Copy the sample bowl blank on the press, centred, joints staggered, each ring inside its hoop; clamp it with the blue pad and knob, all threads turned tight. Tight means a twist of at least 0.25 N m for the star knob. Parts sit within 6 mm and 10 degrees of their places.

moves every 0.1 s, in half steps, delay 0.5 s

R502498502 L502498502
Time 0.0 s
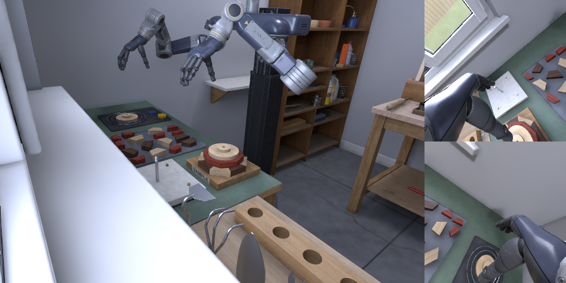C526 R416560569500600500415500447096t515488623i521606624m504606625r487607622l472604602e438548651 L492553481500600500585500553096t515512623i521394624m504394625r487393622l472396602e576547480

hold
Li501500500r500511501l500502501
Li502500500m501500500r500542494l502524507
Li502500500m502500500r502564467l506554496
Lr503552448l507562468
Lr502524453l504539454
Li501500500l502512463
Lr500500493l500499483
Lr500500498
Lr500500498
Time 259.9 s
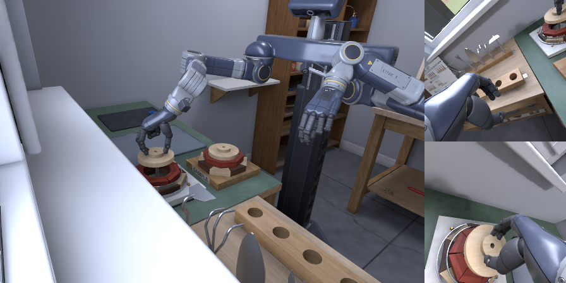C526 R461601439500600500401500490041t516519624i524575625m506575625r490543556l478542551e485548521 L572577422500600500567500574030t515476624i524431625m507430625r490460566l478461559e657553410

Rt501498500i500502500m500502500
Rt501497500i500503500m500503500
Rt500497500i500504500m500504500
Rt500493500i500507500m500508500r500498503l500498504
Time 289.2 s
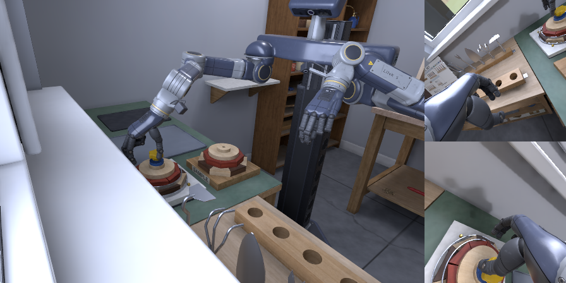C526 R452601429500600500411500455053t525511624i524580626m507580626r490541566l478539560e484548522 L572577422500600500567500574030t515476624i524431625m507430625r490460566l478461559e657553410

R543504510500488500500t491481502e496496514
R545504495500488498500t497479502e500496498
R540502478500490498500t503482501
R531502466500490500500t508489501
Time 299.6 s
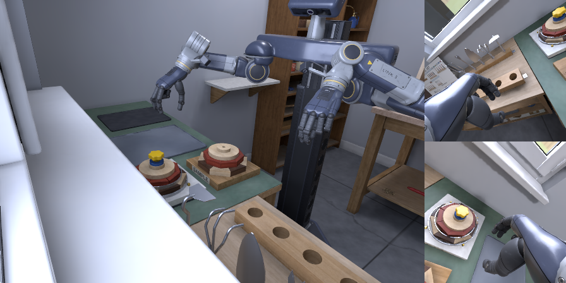C526 R468577475499600500414499449056t515511624i524582625m506582625r490540566l478539560e480547565 L572577422500600500567500574030t515476624i524431625m507430625r490460566l478461559e657553410

R486536419500484500500
R485538409500482500500e496516433
R485540409500480500500
R487536411498480502500
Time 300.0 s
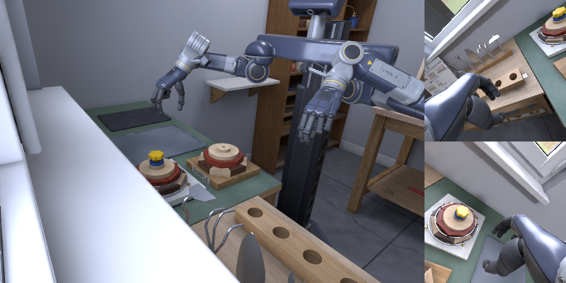C526 R467578472500600500415500447056t515511624i524582625m506582625r490540566l478539560e479548561 L572577422500600500567500574030t515476624i524431625m507430625r490460566l478461559e657553410

R488536417498482502500
R490536442498488502500
R495530469498494502500
R498516490
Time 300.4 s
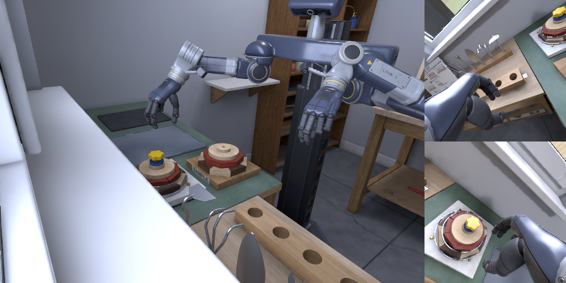C526 R464586454500600501422501437056t515511624i524583625m506582625r490540566l478539560e478551546 L572577422500600500567500574030t515476624i524431625m507430625r490460566l478461559e657553410

hold
hold
hold
hold
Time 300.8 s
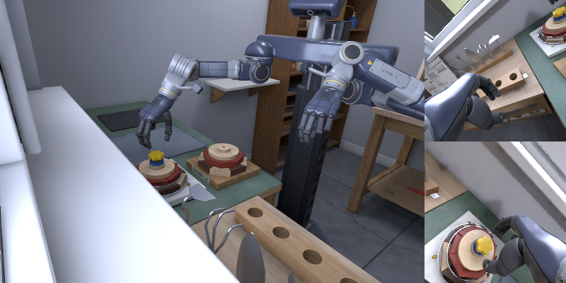C526 R462595439500600501430501429056t515511624i524583625m506582625r490540566l478539560e480556536 L572577422500600500567500574030t515476624i524431625m507430625r490460566l478461559e657553410

hold
R502500502
R501500504
hold
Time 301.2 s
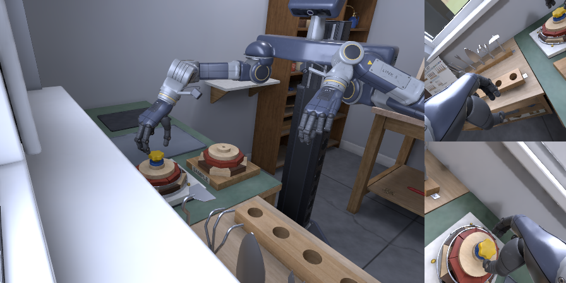C526 R461596438499600500430500428056t515511624i524583625m506582625r490540566l478539560e480557536 L572577422500600500567500574030t515476624i524431625m507430625r490460566l478461559e657553410

R500498502
Re500492498
hold
R502506502
R502518502
R500528502t500509500i500491500m500492500
R498530502t500512500i500488500m500488500
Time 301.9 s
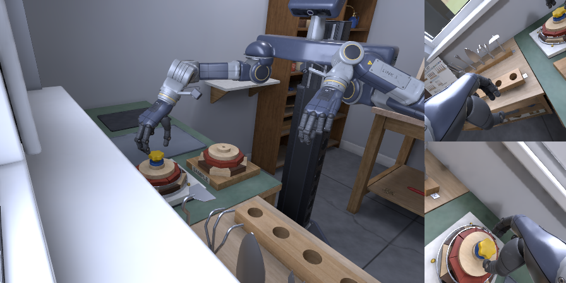C526 R461596438500600500430500428056t515511624i524583625m506582625r490540566l478539560e480556536 L572577422500600500567500574030t515476624i524431625m507430625r490460566l478461559e657553410

R500522502t500512500i500488500m500489500
R500510502t500506500i500489500m500489500
Rt501510498i499497499m500498499r500500499l500500499
Rt502527493i498490497m500491496r500500497l501500497
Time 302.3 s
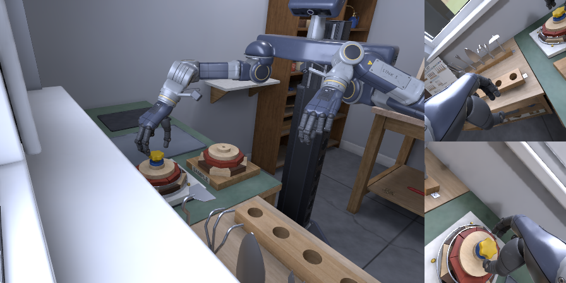C526 R461599438499600500430500428056t515511624i524582625m506582625r490540566l478539560e479558536 L572577422500600500567500574030t515476624i524431625m507430625r490460566l478461559e657553410

Rt504543484i497483494m499484492
R500502502500510500500t504542484i498481494m499483493r500500497
R500502502500528500500t504544482i498478493m499479492r500500497l501500497
R498502502500542500500e506488473
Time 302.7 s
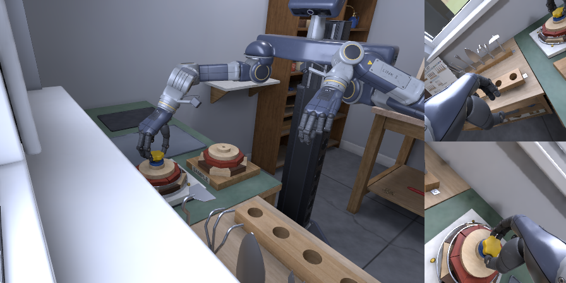C526 R461602438499600500430499428038t515518625i524571626m506571626r490540566l478539560e480560536 L572577422500600500567500574030t515476624i524431625m507430625r490460566l478461559e657553410

R498502502500548500500t507543482r500500497
R497500504500538500500t510543482i497480494r500500497l500500498
R497500506500520500500
Rt514543482r500501498l500501498
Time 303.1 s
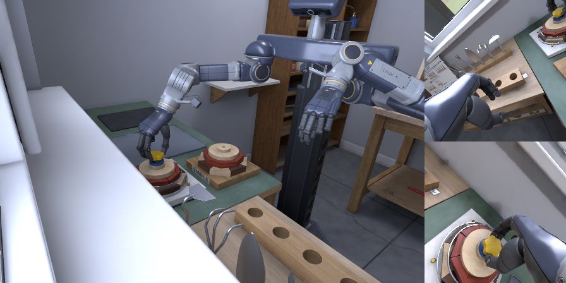C526 R461603438500600500426500432035t514521624i524571625m506572624r490540563l479539557e480559535 L572577422500600500567500574030t515476624i524431625m507430625r490460566l478461559e657553410

hold
Rt515543482r499501499
R497502506502508500500
R497502506502522500500m499478491r499501499l500501499
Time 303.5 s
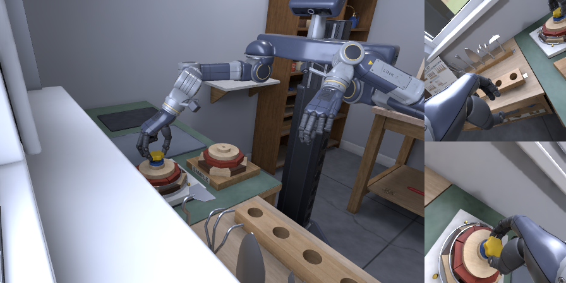C526 R461603438500600499411500455034t508521624i525569625m506572625r491540559l479539554e481558529 L572577422500600500567500574030t515476624i524431625m507430625r490460566l478461559e657553410

R497502504500524500500
R497502504500516500500t513544481i496479493r500501499l500501499
hold
hold
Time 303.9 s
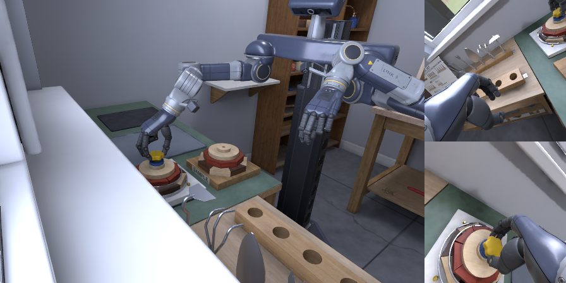C526 R461602438500600499410500456034t511521624i525569625m506572625r490541558l479540552e481558529 L572577422500600500567500574030t515476624i524431625m507430625r490460566l478461559e657553410

R497502506500522500500t515544481r500502499e507492481 Le500500500
R497502506500538500500
R499502506500530500500
hold
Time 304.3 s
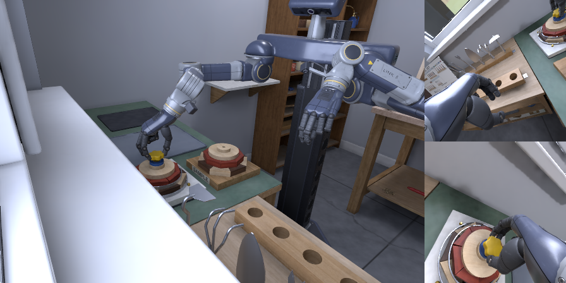C526 R461602438500600500406500467034t511521624i524570625m506572625r490541557l478541551e482557526 L572577422500600500567500574030t515476624i524431625m507430625r490460566l478461559e657553410

hold
hold
Rt509524494i498489497m499488496
Rt499500500i500499500m500499500
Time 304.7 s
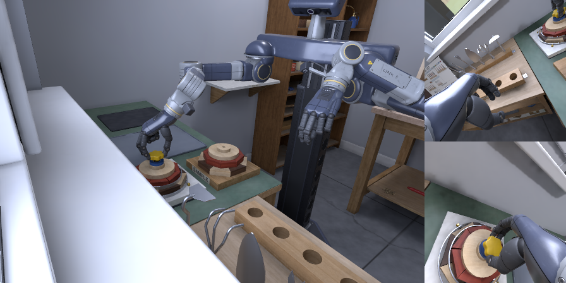C526 R461602438500600500402500481034t512521624i524570625m506572625r490543556l478541551e484556522 L572577422500600500567500574030t515476624i524431625m507430625r490460566l478461559e657553410

Rt500498500i500501500m500501500
R499502504t500498500i500503500m500502500
Rt501497500i500504500m500503500
Rt502493500i500508500m500508500r500499502l500499501
Rt503490500i499509500m500510500r500497503l501497503
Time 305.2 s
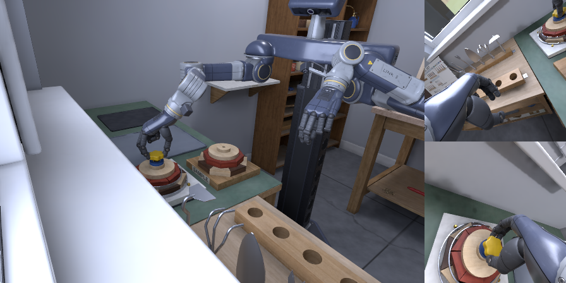C526 R461602438500600499401500483035t512521624i524570625m506572625r490543556l478541551e484556522 L572577422500600500567500574030t515476624i524431625m507430625r490460566l478461559e657553410

Rt503494500m500506500r500499505l500498505
Rt502498500r500499503l500499503
Rt501501500r500501505l500500502
R502488502r500499505l501500502
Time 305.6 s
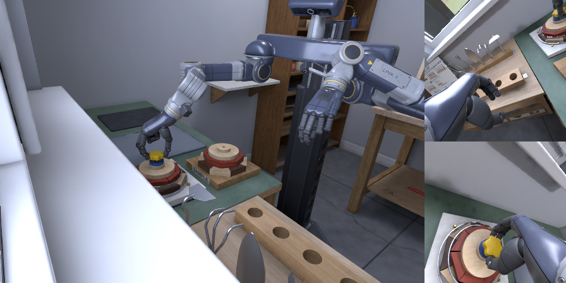C526 R461603438500600500401500484043t512517624i525574625m506575625r490543556l478541551e484556522 L572577422500600500567500574030t515476624i524431625m507430625r490460566l478461559e657553410

R502472502t500501500r500499505
R504456515
R507444535l500500502
R509442560e485468548
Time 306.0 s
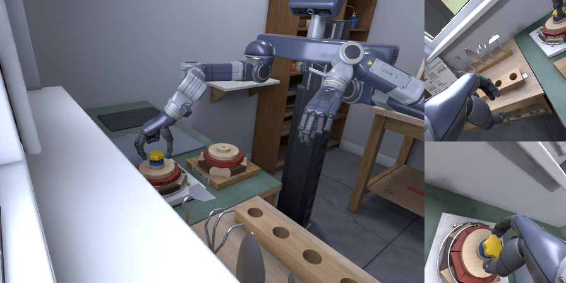C526 R461603438500600500401500485057t515510624i524582625m506583625r490541561l478539555e484556522 L572577422500600500567500574030t515476624i524431625m507430625r490460566l478461559e657553410

R515452577l500500502
R518458586
R517460588
R518462586
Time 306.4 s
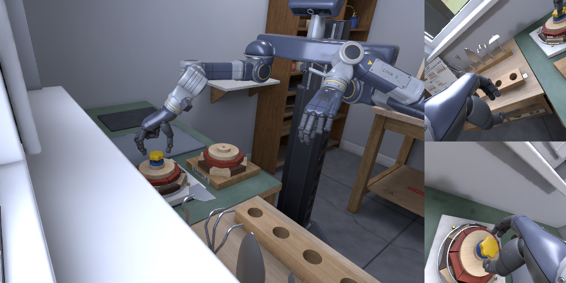C526 R461596440500600500401500485056t515511624i523582625m506583625r490540566l479539557e483553525 L572577422500600500567500574030t515476624i524431625m507430625r490460566l478461559e657553410

R516464583e496484568
R514468571
R510476552e502484543
R507486531e504480527
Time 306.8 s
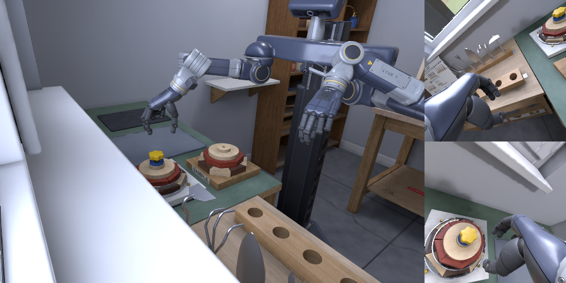C526 R464586456499600499401499484056t515511624i523582625m506583625r490540566l479539559e479548540 L572577422500600500567500574030t515476624i524431625m507430625r490460566l478461559e657553410

hold
hold
hold
hold
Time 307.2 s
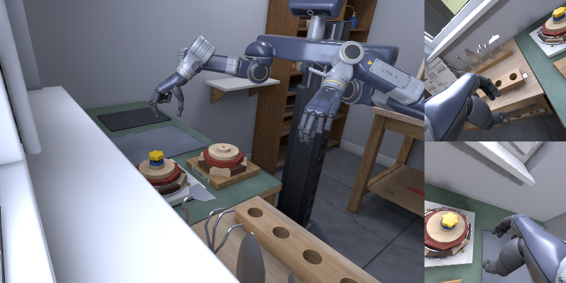C526 R467578473499600499401499484056t515511624i523582625m506583625r490540566l479539559e479545553 L572577422500600500567500574030t515476624i524431625m507430625r490460566l478461559e657553410

hold
hold
hold
hold
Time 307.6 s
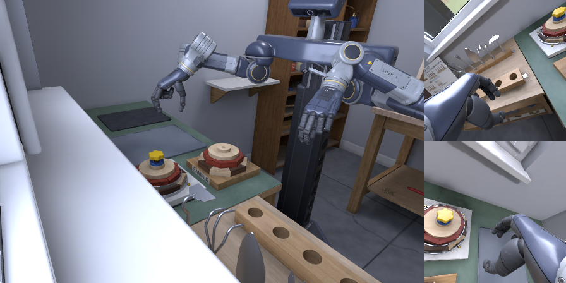C526 R468577475500600500401500485056t515511624i523582625m506583625r490540566l479539559e479544555 L572577422500600500567500574030t515476624i524431625m507430625r490460566l478461559e657553410

hold
hold
hold
hold
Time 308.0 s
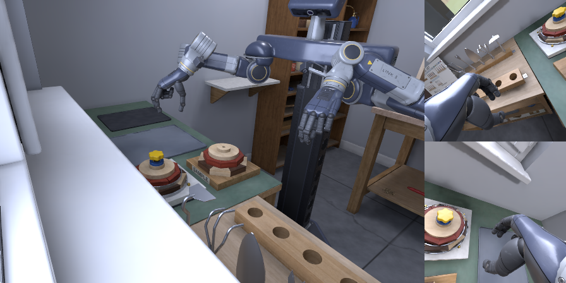C526 R468577475500600500401500485056t515511624i523582625m506583625r490540566l479539559e479544555 L572577422500600500567500574030t515476624i524431625m507430625r490460566l478461559e657553410

hold
hold
hold
hold
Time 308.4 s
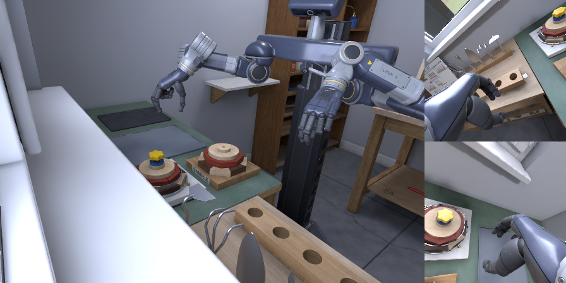C526 R468577475500600500401500485056t515511624i523582625m506583625r490540566l479539559e479544555 L572577422500600500567500574030t515476624i524431625m507430625r490460566l478461559e657553410

done
